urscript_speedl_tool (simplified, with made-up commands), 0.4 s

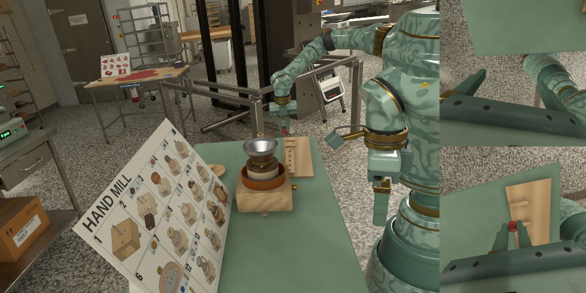R 210 517 1231, 0 100 0, 99 0 -16, 19. L 257 379 489, 0 100 -1, 40 0 91, 108. Base. Camera 598, -6 41 91, 99 14 0

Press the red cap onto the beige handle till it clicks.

right: speedl(in_tool([-0.207, -0.062, -0.114, 0.01, 0.00, -0.22]), a=5)
right: rq_move(233)
left: speedl(in_tool([0.000, 0.000, 0.000, 0.00, 0.00, 0.00]), a=5)
left: rq_move(4)
set_base([0.000, 0.000, 0.000])
